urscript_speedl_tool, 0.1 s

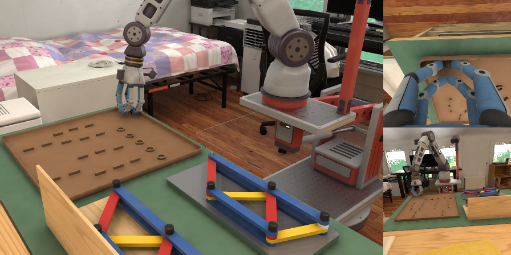R -209 484 1194, -16 98 -13, 62 0 -79, 13, tips 18 -14 147, 18 15 146, -18 7 146, -18 -6 146. Base. Camera 508, 0 42 91, 100 -1 0

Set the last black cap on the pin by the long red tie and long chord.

speedl(in_tool([-0.008, 0.000, -0.039, 0.00, 0.00, 0.00]), a=5)
rq_move(255)
set_thumb([0.000, 0.000, 0.000])
set_index([0.000, 0.000, 0.000])
set_middle([0.000, 0.000, 0.000])
set_ring([0.000, 0.000, 0.000])
set_base([0.000, 0.000, 0.00])
